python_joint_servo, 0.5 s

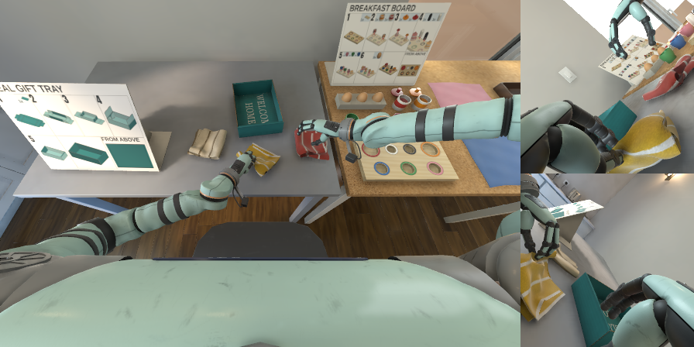R joints 81 71 -112 109 67 16 4, 459 -160 922, 20 36 -91, 46 79 41, 47, tips 13 9 105, 18 69 106, 3 69 106. L joints 19 36 -61 118 -16 -54 82, 398 31 857, 49 -25 -84, -74 39 -55, 0, tips 14 -35 102, 18 -47 105, 3 -46 104. Torso joints 296. Base. Head 0 60. Camera 95 -1 1403, 43 0 -90, 0 -100 0
right.servo_j([1.410, 1.236, -1.949, 1.906, 1.170, 0.271, 0.077])
right.gripper.move(0.047)
right.move_thumb(0.013, 0.009, 0.105)
right.move_index(0.018, 0.069, 0.106)
right.move_middle(0.003, 0.069, 0.106)
left.servo_j([0.338, 0.622, -1.056, 2.058, -0.281, -0.949, 1.425])
left.gripper.move(0.000)
left.move_thumb(0.014, -0.035, 0.102)
left.move_index(0.018, -0.047, 0.105)
left.move_middle(0.003, -0.046, 0.104)
torso.move(0.296)
base.move(0.000, 0.000, 0.000)
head.move(0.000, 1.052)

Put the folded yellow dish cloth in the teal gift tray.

left.servo_j([0.337, 0.607, -1.023, 2.113, -0.268, -1.002, 1.405])
left.move_thumb(0.017, -0.061, 0.087)
left.move_index(0.016, -0.028, 0.095)
left.move_middle(0.004, -0.037, 0.100)
